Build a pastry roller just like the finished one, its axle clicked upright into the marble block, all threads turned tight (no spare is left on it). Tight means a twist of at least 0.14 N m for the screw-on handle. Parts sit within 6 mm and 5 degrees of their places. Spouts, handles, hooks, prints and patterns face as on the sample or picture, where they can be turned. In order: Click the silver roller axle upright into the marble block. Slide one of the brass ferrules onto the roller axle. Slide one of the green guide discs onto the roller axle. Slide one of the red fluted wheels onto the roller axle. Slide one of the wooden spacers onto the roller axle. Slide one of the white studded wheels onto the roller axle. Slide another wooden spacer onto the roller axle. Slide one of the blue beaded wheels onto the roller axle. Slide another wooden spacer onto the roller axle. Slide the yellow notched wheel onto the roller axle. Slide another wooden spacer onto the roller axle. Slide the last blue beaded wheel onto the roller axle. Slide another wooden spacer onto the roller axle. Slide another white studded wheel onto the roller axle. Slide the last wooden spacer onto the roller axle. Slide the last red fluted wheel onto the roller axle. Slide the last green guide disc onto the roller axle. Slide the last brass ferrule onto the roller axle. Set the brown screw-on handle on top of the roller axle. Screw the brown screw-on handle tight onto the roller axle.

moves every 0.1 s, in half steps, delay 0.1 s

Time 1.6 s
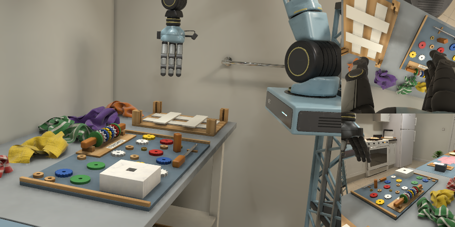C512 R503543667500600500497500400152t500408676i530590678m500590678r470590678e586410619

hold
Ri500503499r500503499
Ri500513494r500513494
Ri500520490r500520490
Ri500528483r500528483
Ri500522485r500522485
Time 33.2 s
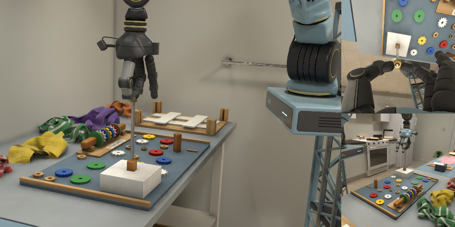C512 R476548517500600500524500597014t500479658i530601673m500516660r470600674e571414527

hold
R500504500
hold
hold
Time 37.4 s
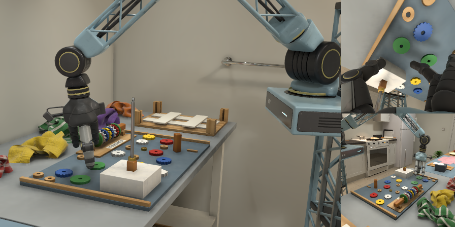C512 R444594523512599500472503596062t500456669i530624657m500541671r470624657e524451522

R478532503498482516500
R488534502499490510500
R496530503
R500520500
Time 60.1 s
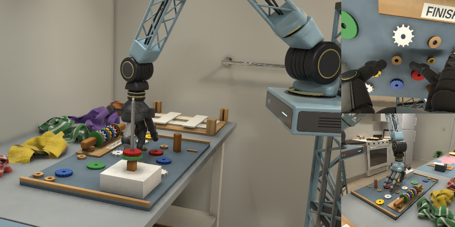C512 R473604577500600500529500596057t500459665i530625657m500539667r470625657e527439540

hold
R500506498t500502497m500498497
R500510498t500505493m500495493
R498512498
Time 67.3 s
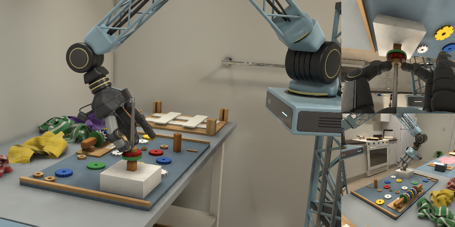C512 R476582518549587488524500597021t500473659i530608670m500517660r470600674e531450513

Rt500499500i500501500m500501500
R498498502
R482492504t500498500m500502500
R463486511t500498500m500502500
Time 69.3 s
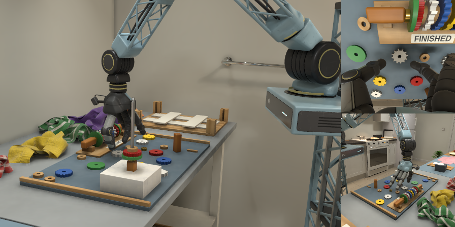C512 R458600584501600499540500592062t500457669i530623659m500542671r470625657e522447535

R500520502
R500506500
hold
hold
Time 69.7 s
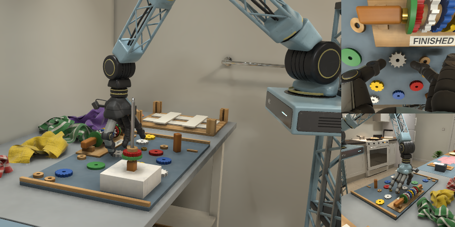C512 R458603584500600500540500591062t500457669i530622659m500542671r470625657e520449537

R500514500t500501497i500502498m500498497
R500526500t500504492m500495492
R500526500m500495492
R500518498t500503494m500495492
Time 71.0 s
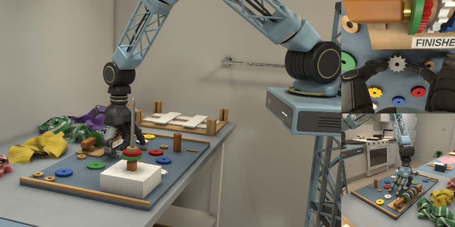C512 R458609584500600500540500591043t500463659i530621660m500530660r470624657e517452538

R500492500t500503498i500497503m500496499r500492506
R500488500t500503498i500497502r500493505
R500482500i500494505m500495499r500492506
R502470498t500504498i500493505r500492505
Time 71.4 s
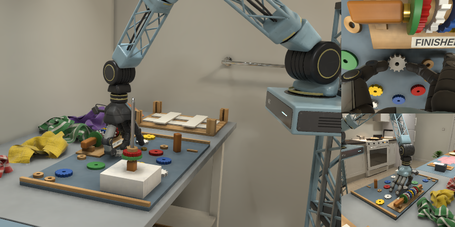C512 R458608584500600500540500591041t500464658i530618663m500529660r470615664e518451538

R503456492i500492505m500493498r500492505
R506436473500498500500i500495503r500492505
R510424456500496500500t500504498i500493504r500492505
R516420439500496500500i500492505r500492504e564452455
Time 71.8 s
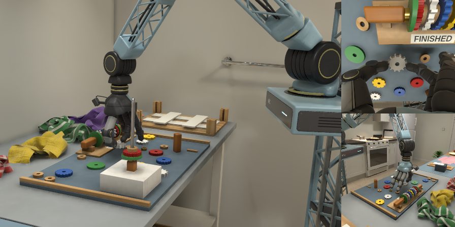C512 R459598582500600500540500592041t500464658i530609669m500529660r470606671e523445535

R519422431502494500500
R518424425500494498500i500494503r500496502
R518424427500494498500r500496502
R519426431500494498500
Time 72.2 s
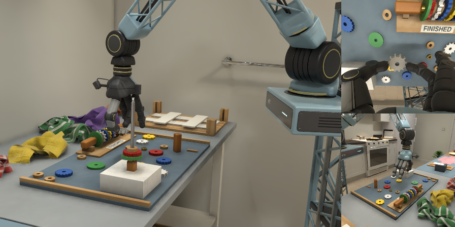C512 R463581567499600500536500593041t500464658i530601674m500529660r470598675e538434527

R518424427500494500500i500496501
R518424427500494500500
R518424429500494498500
R516426429500494498500
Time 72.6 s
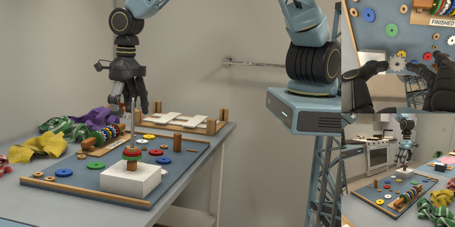C512 R467565552499600500532500595041t500464658i530596675m500529660r470595676e554425522

R516426427500494498500
R518424427
R518426429500494500500e558476494
R518438427500494500500e552482493
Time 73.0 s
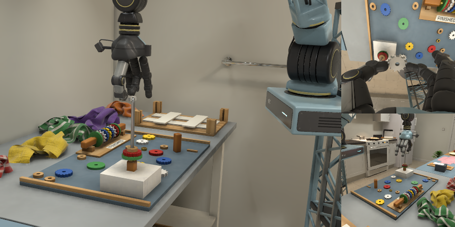C512 R471548536500600500529500596041t500464658i530595676m500529660r470595676e568418520

R520454425500494498500e539488492
R515484435e525498488
R511510450498496498500e510506482
R508524471e498508484
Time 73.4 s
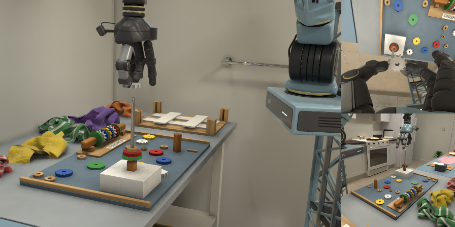C512 R475539520500600501525499597041t500464658i530595676m500529660r470595676e577416517

R504522487
R502514500500500500500
hold
hold
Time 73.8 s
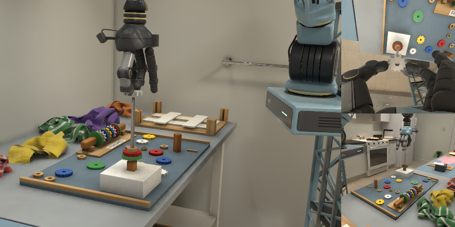C512 R476543517500600500524500597041t500464658i530595676m500529660r470595676e576417516

R500500500
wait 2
R500502500
R500508500
R500516500
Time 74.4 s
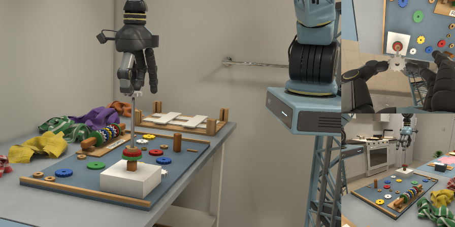C512 R476543517500600500524500597041t500464658i530595676m500529660r470595676e576417516

R500522502
R500528502
R498532502499498494500
R498534500498494488500
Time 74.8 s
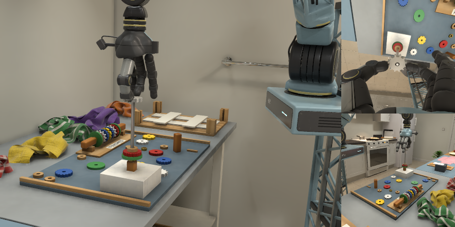C512 R476548517501600500524500597041t500464658i530595676m500529660r470595676e574419514

R496538501497490478500
R494542501496486470500
R494546501495484466500
R494546501495484466500
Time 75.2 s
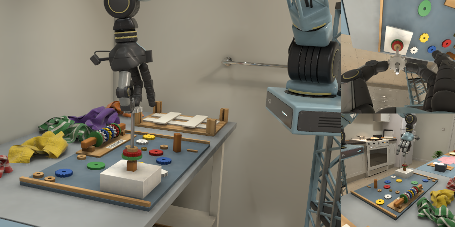C512 R476556517515599499517498599041t500464658i530595676m500529660r470595676e563426512

R496544501495486466500
R496546501495486466500
R496548501494486471500
R496548501495488477500
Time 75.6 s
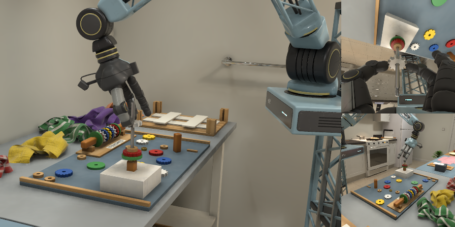C512 R475565517539592500505498600041t500464658i530595676m500529660r470595676e545439510

R498550500498494486500
R498550500499498494500e472540488
R500540500
R500526500
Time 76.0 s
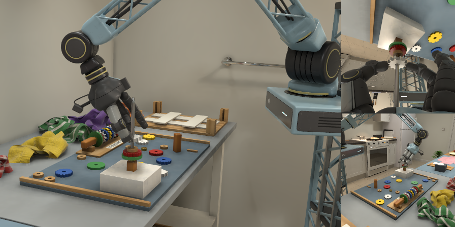C512 R475576517550587501499500600041t500464658i530595676m500529660r470595676e535450509

R500512502
hold
R500500500
hold
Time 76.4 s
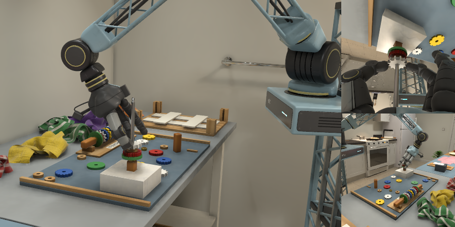C512 R475580517550587500499500600041t500464658i530595676m500529660r470595676e534452508

Ri500499501m500495498
Rt500501499i500500501m500498499
R500498500t500500501i500500499m500501500
Rt500499501i500500499
R498496500t500499502m500501500
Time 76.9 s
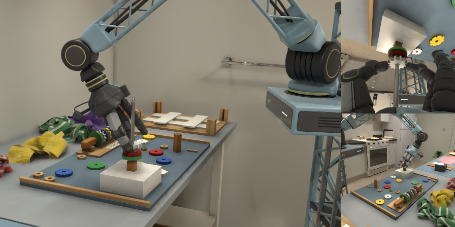C512 R475579517550587500499500600042t500464658i530595676m500529660r470595676e534452508

R482492501t500496506i500511495m500506501r500511494
R462488503t500496508i500518491m500508506r500519490
R448488515500502502500t500497505i500523487m500507505r500520488
R446488534501506506500t500499500i500518488r500516489
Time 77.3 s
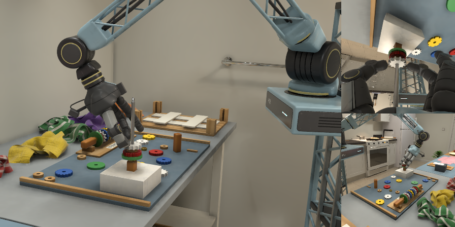C512 R471578517550587500499500600050t500461663i530604671m500534662r470604672e532453509

R466500561501510510500t500501497i500511491r500510491
R490514584504512514500i500505495r500511491
R501524597504514518500t500500498i500505496r500508493e503480520
R506524600505516520500t500499500i500505496e505478522
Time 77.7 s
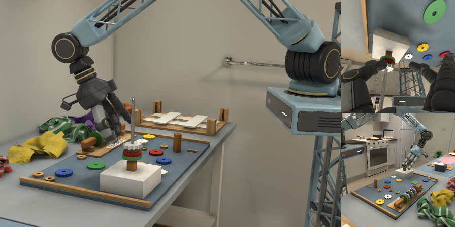C512 R463578529544590499506498600054t500461663i530619662m500538665r470618663e528453514

R508526602505516520500r500504496e502478526
R508526604504516518500i500504496r500505496e498480529
R508526602504516518500i500502498
R506526602507516519500r500503497
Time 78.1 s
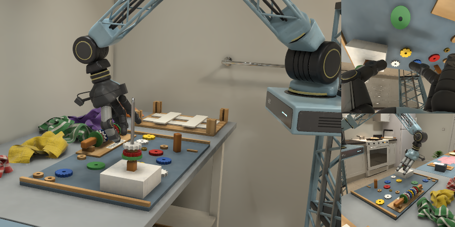C512 R464584551532595496518498598055t500460663i530623658m500538665r470622660e528449520

R508526602507514519500
R508526602506516517500
R508528600504516518500e487496538
R508528600504516518500
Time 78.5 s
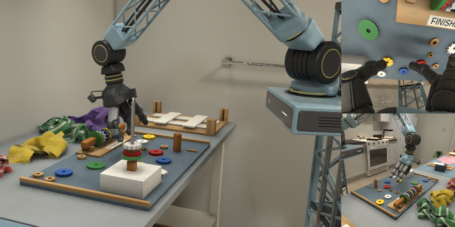C512 R465590573519598497530497595055t500459664i530625657m500538665r470625657e526446528

R508526602507516519500
R506526598507514519500
R505532580504512516500
R504538558503510510500
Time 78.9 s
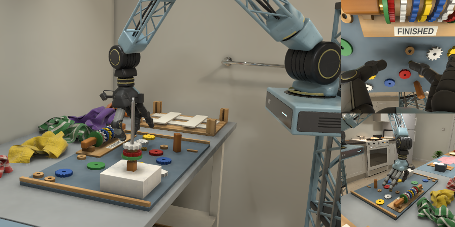C512 R466596595505600499541499591055t500459664i530625657m500538665r470625657e522445539

R503538534503506506500
R502532512
R502518502
hold
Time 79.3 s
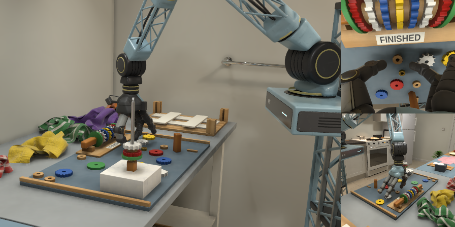C512 R467604603500600500545500589055t500459664i530625657m500538665r470625657e518448546

hold
hold
R498504498t500502497m500499497
R498510498t500505495m500495495
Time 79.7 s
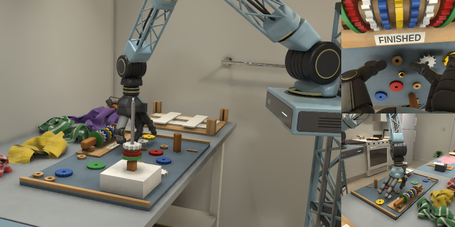C512 R467605603500600500545500589055t500459664i530625657m500538665r470625657e517448546

R498512498t500505495
R500510498m500496497
R500508498m500496499
R500508500t500501500m500495500
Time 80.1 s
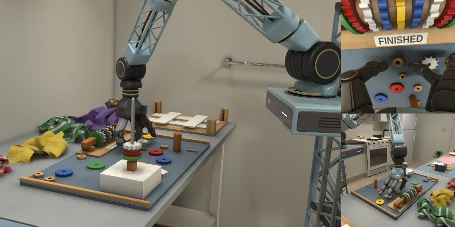C512 R467607603500600500545500589044t500465658i530625657m500533660r470625657e516450547

R500508500t500502500m500495500
R500506500m500495500
R500504500t500503500m500495500
R500504502t500506500m500495500
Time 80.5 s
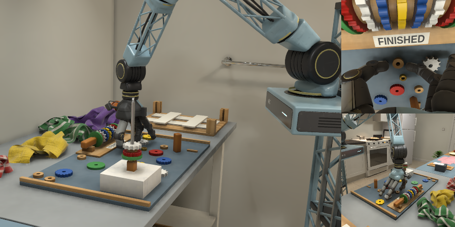C512 R466608603500600500545500589038t500466657i530625657m500528660r470625657e515451547

R500504502m500495500
R500504500t500505500m500495500
Rt500504500m500495500
R500502500t500504500m500495500
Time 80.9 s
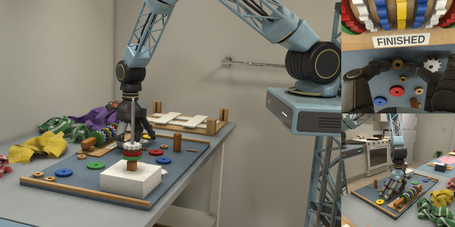C512 R466609603500600500545500589027t500471658i530625657m500522660r470625657e515451547

Rt500504500m500495500
Rt500500499i500499501m500498499r500499501
R500500500t500502498i500494505m500495497r500493506
R500498500i500493506
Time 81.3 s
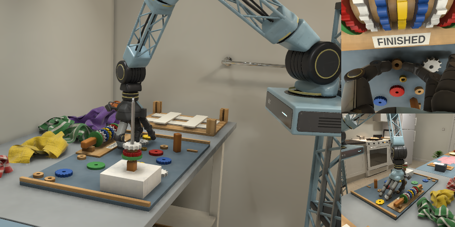C512 R466609603500600500545500589023t500473658i530624657m500519661r470624657e515451547

R500494500t500504499i500492506m500494498r500492506
R502492500i500492506r500492506
R500488500i500492506r500492506
R500482500i500492505r500492505
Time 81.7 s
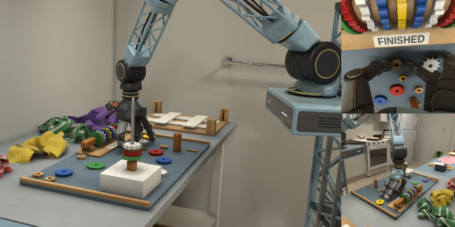C512 R467608603500600500545500589021t500473658i530615665m500518660r470614665e516451547

R500470498i500492505r500492505e514484486
R501454492i500492505r500492505e524474481
R504440469500498500500i500492504r500492504e538462468
R507430449500496500500e552454456
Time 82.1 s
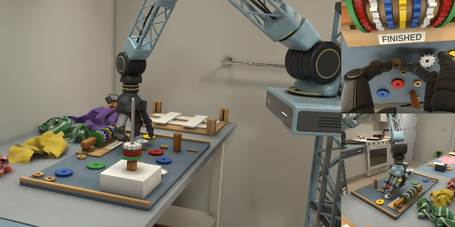C512 R467600601500600500545500589021t500473658i530605671m500518660r470605671e519447545

R506428428500494500500
R507430420500492500500
R508434416500494498500
R508434416500494498500
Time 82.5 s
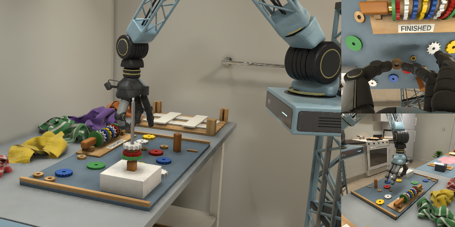C512 R468585586499600500541500591021t500473658i530600673m500518660r470600673e532436535

R508434416500492498500
R508434416500492498500
R509434418500494500500
R509434418500494500500e566470469
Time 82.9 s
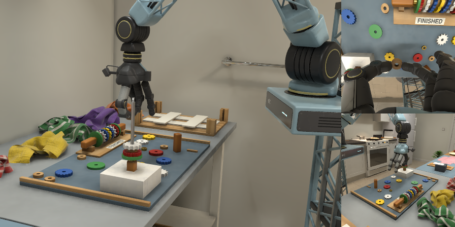C512 R470571568500600500536500593021t500473658i530600673m500518660r470600673e546428526

R509434418500494498500e565474471
R506434416500494498500e561476477
R506434416500494498500e560476484
R508432416498492500500e559478488
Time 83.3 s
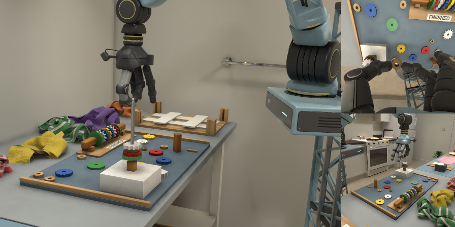C512 R472556550500600501532499595021t500473658i530600673m500518660r470600673e561422521

R509434418498492500500e555480490
R508436416500494498500e550482493
R508444416500494498500e541488492
R509460418500494500500
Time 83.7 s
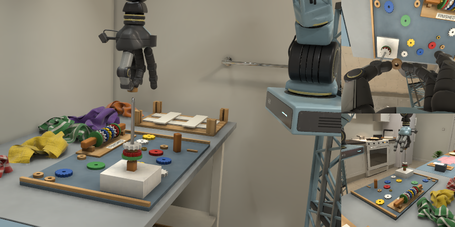C512 R474542532500600501528500596021t500473658i530600673m500518660r470600673e573417518

R506488430500494500500
R504510445
R502524467498498498500
R502524486
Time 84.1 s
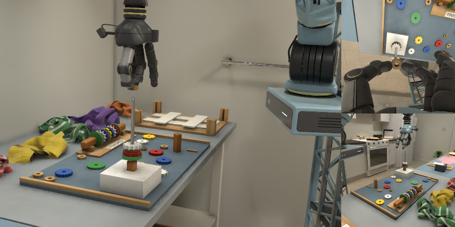C512 R475540518500600501525499597021t500473658i530600673m500518660r470600673e578417515

R500514498
R500504502
hold
hold
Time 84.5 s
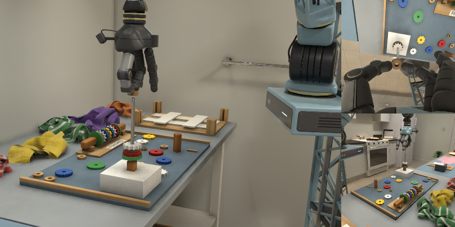C512 R476543517500600500524500597021t500473658i530600673m500518660r470600673e577418513

R501502504
R499504506
R499504504
R500504502
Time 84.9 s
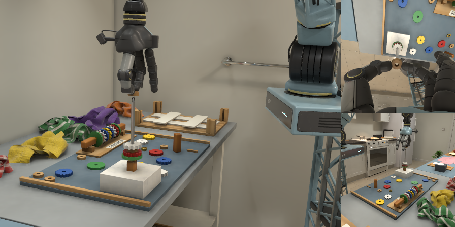C512 R476544518500600500524500597021t500473658i530600673m500518660r470600673e577418514

R500510500
R500516500
R500526500
R500532500
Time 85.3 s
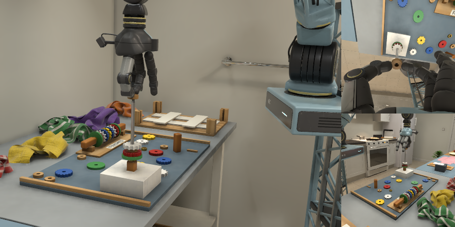C512 R476546518500600500524500597021t500473658i530600673m500518660r470600673e576419513

R500536502497500492500
R498538502496500482500
R496544503492500473500
R496548503491500465500
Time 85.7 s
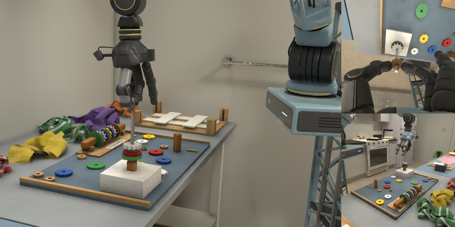C512 R476554518509600498524500597021t500473658i530600673m500518660r470600673e569423511

R494550503491500463500
R494552503491500463500e404568493
R496552503489500463500e407572497
R496550503489500467500
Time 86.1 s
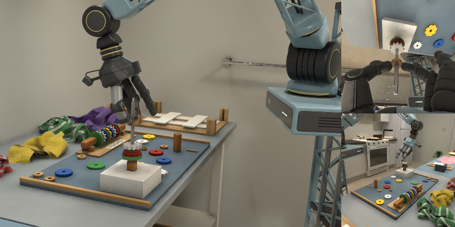C512 R475565518535593492524499597021t500473658i530600673m500518660r470600673e550436509

R498550500493500477500
R500548500496500488500
R500538500
R500526502
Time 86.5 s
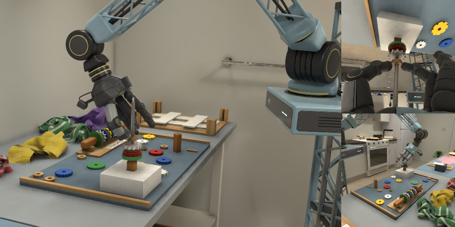C512 R475575518548587488524500597021t500473658i530600673m500518660r470600673e536448509

R500512502
R500504500500500500500
hold
hold
R500500500t500502499m500498499
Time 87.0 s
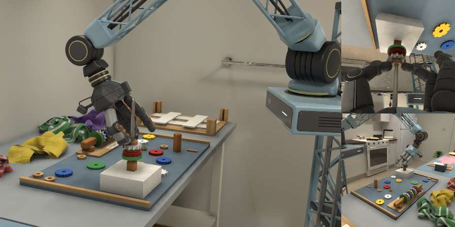C512 R475578518549587488524500597021t500473658i530600673m500518660r470600673e534450509

Rt500501500m500499500
R500498500t500499500m500501500
R498498502
R481492507t500498500m500502500
R459488512t500496500i500510494m500507500r500510494
R436488517501496504500t500494500i500517490m500510500r500517490
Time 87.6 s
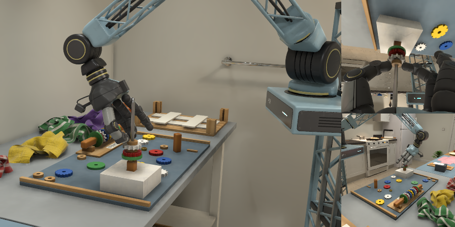C512 R472576519548587488524500597023t500472658i530600673m500519660r470600673e533450510

R422496523499492510500t500492500i500518489m500512500r500518489e469530512
R420512523499486518500t500490505i500514490m500511501r500514490
R425530525499480524500t500489510i500509493m500511506r500509493
R427540524500478528500t500490512m500511510
